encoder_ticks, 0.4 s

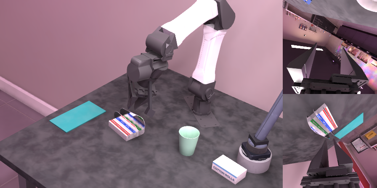R joints 27 -7 118 63 123 112, 336 -226 901, 32 -44 -84, 95 12 30, 21. L joints -59 -46 156 35 20 -36, 262 345 912, 91 -31 -28, 23 93 -28, 75. Camera 668 987 1751, -24 -81 -54, -97 25 6
2351,1967,3386,2769,3444,3321,21,1371,1526,3822,2449,2276,1633,75

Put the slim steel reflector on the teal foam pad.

2423,2154,3261,2889,3563,3287,21,1371,1526,3822,2449,2276,1633,75
